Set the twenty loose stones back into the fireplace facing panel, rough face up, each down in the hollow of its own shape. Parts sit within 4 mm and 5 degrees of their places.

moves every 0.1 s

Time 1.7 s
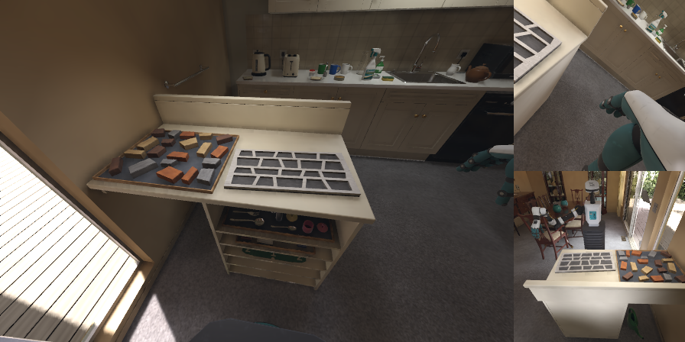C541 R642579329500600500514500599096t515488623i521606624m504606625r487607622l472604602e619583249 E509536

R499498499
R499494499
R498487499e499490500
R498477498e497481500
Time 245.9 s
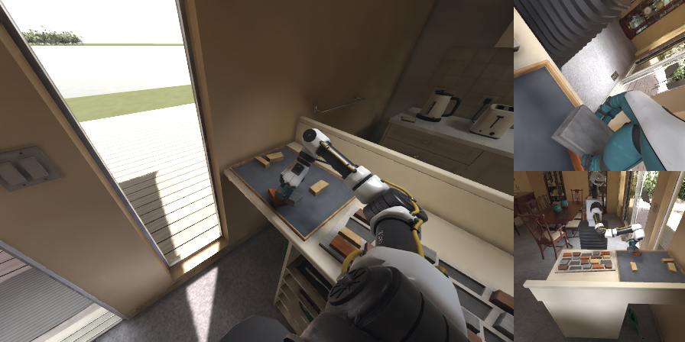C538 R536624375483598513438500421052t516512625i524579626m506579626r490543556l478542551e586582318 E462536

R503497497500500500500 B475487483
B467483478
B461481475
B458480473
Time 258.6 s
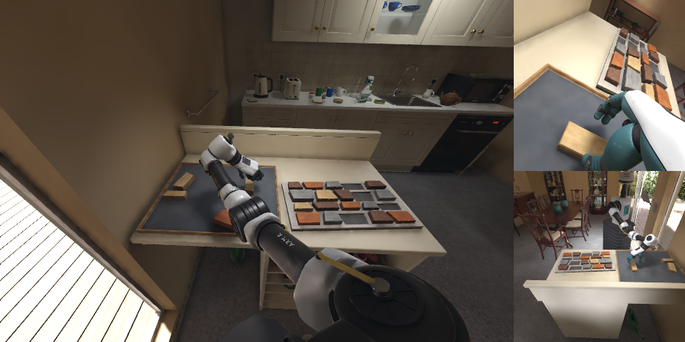C538 R495628405501598521600500497053t515513624i523581625m506581626r490540566l479539560e498595321 E462536

R497517497
R499517498
R500514498
R500511498
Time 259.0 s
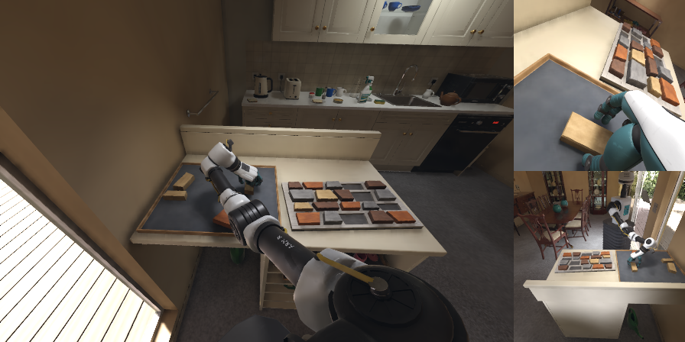C538 R494636404501598521600500497053t515513624i523581625m506581626r490540566l479539560e498597320 E462536

R500505499
hold
hold
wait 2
Rt500506500i500494500m500494500
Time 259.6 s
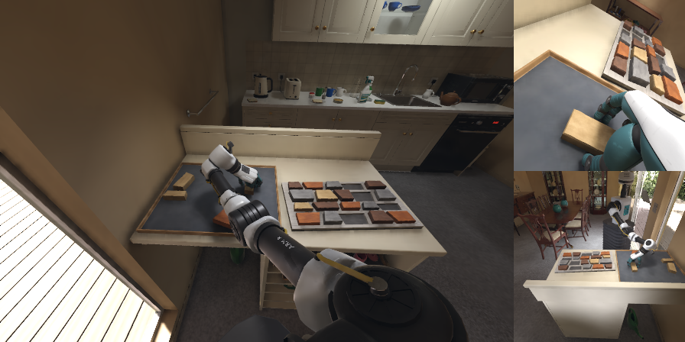C538 R494638404500598521600500497053t515513624i523581625m506581626r490540566l479539560e498597320 E462536

Rt500512500i500488500m500488500
Rt500512500i500488500m500488500
Rt500503499i500499499m500499499
Rt501516496i499494498m500495497r500500498l500500498
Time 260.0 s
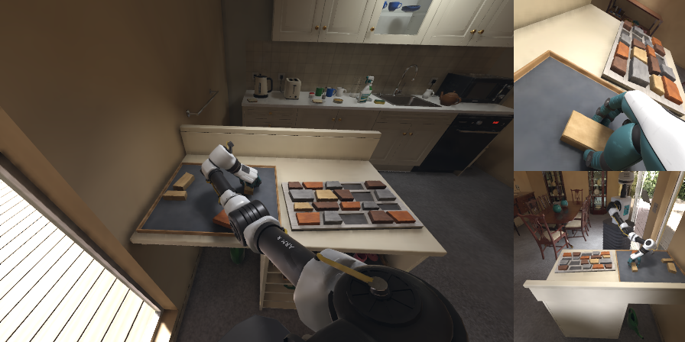C538 R494637404500598521600500497040t515519625i524573626m506573626r490540566l479539560e498597320 E462536

Rt503533489i498487496m499487494r500500497
R500496498t505542483i498480494m499480492l501500497
R500492498r500500497l501501497
R500487498t505541483i498476493m500477492r500500497
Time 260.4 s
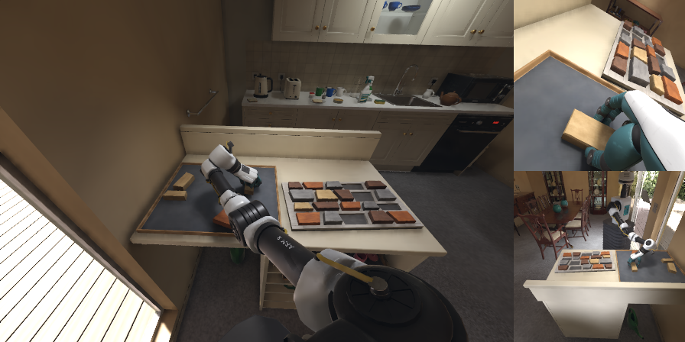C538 R494637404500598521600500497036t515523624i523574625m506574625r490540563l479539557e498597320 E462536

R500478498l501501498
R501471498500499500500r500500497l500500498
R503471500500496500500i498477494m499478492l500500498
R507476501500492500500t504540484i498478494m499479492r500501497l500500498
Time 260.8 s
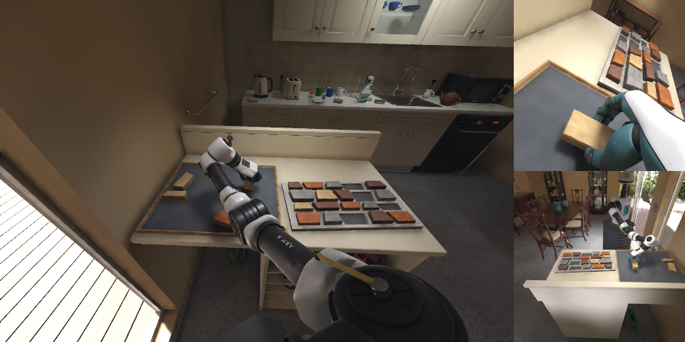C538 R495628404500598521600500500036t515522624i524573625m507573625r490540559l479540554e499596321 E462536

R513483503500485500500
R519487505500477500500t504538486i498480495m499480493l500501498
R525493507500471500500t504537486i497481495m498481493r499501498
R528496508501466500500t504536487
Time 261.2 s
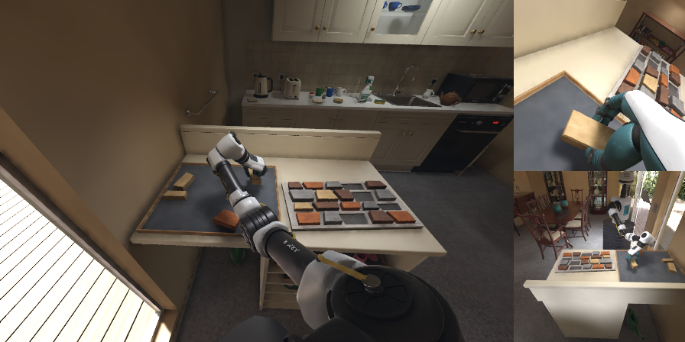C538 R501624407494598520596501527036t515522624i524573625m507573625r490541557l478541552e507604319 E462536

R530497509501465500500t504535488i498482495m499482494r499501499l500501499
R530497510501464500500t504534488r500502499
R529497510500464500500
R529497510500464500500
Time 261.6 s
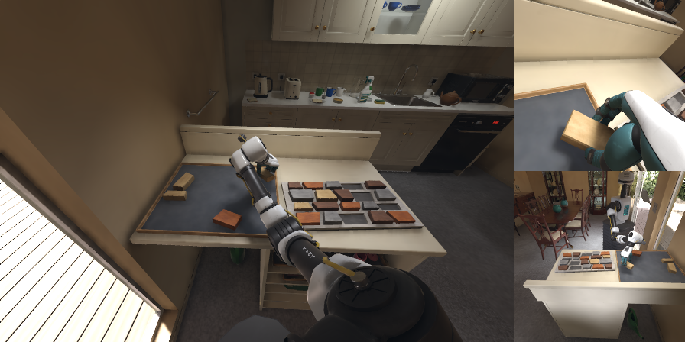C538 R512624411485598515572501569036t515522624i524573625m507573625r490543556l478542551e527612318 E462536

R529497510501464500500
R529497510501464500500
R529497509500464500500
R528496510500464500500
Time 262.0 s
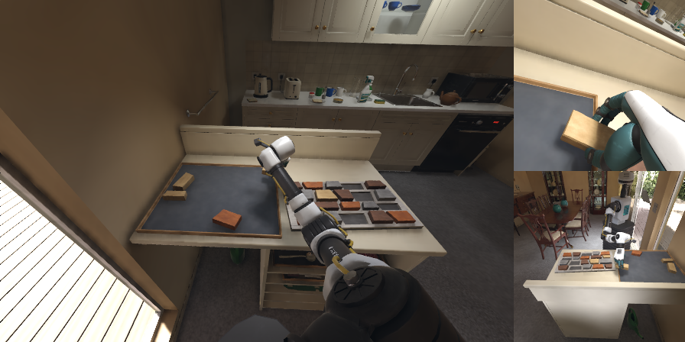C538 R523624415480598506530500596036t515522624i524573625m507573625r490543555l478542551e553609319 E462536

R528496510500464501500
R528497510500465501500t505533489m498483494
R527496510501469501500
R523497509501473501500
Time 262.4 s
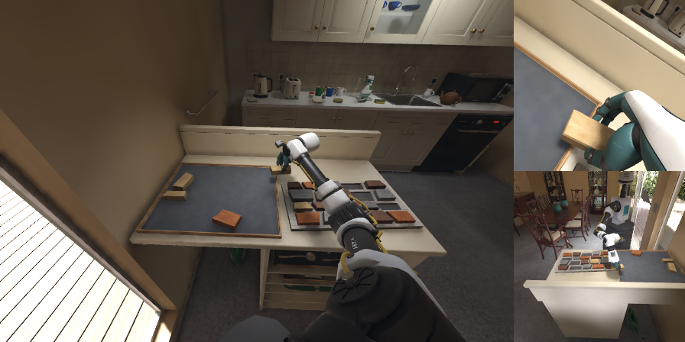C538 R534624419479598496482500598037t516521624i524573625m506573625r490543555l478542551e568597321 E462536

R516496506500480500500
R510497502500487500500
hold
R502497498501498500500t503534488m500483494
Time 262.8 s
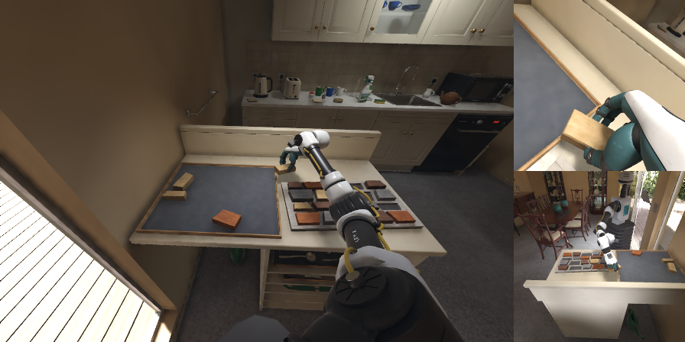C538 R539624421480598492463500593037t516521624i524573625m506573625r490543555l478542551e568593324 E462536

hold
hold
hold
B500498496
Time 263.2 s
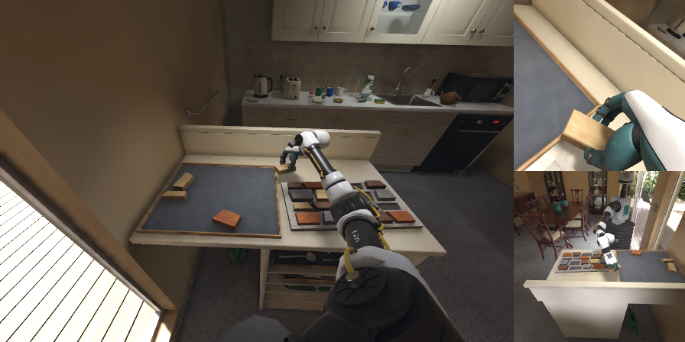C538 R539624421480598492462500593037t516521624i524573625m506573625r490543555l478542551e568593324 E462536

B500494484
B499487466
B499481449
B499476437
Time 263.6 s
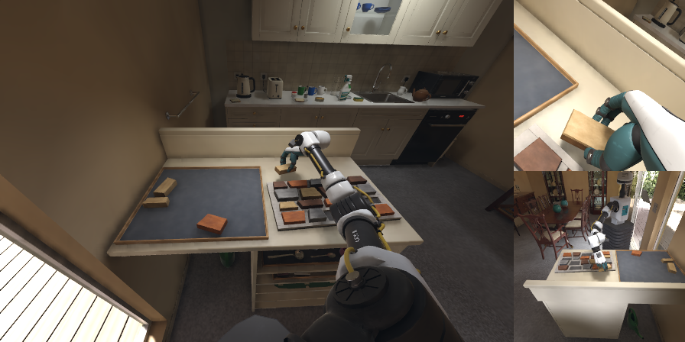C538 R540624422481598492462500593037t516521624i524573625m506573625r490543555l478542551e566592326 E462536

B498474431
R499497498 B498474430
B498477436
B499481447
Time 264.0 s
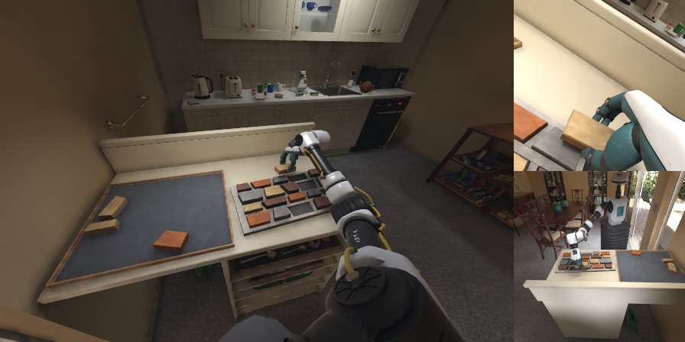C538 R538624421480598492462500593036t516521624i524573625m506573625r490543555l478542551e564592324 E462536

B499486463
B500493482
hold
hold
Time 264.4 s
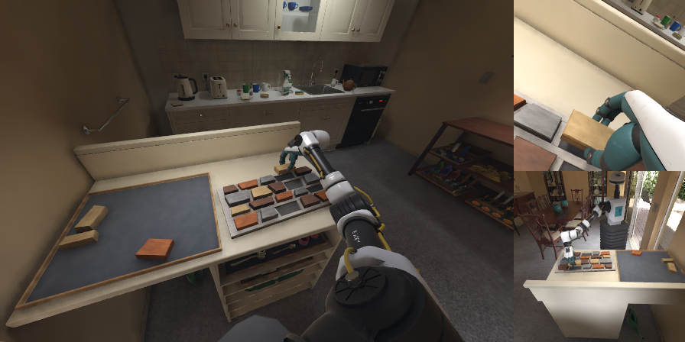C538 R538624421480598492462500593036t516521624i524573625m506573625r490543555l478542551e567593324 E462536

hold
hold
hold
R503504499
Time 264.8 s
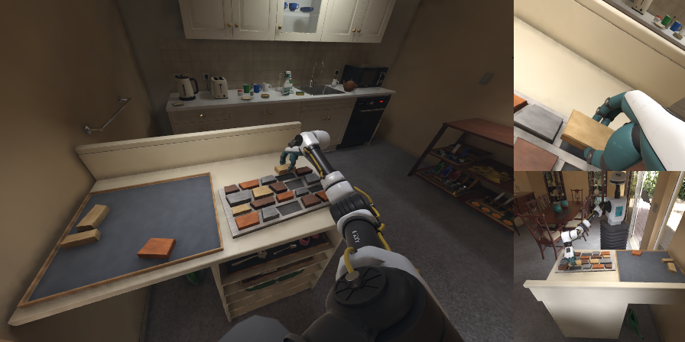C538 R539624422480598492462500593036t516521624i524573625m506573625r490543555l478542551e568593324 E462536

R504510500
R503516499
R502516499
R501514498
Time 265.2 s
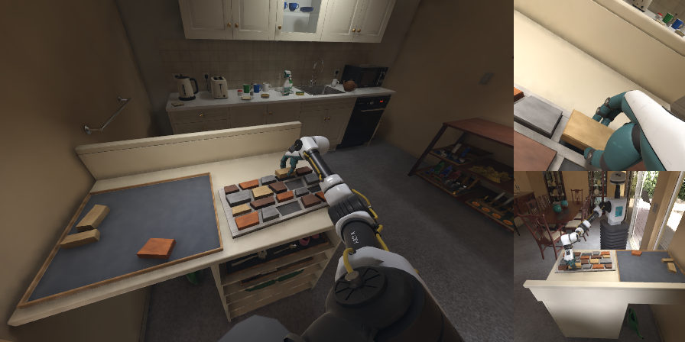C538 R540631422480598492462500593036t516521624i524573625m506573625r490543555l478542551e567594324 E462536

R501511498
R500508498
R500507498
R499506498
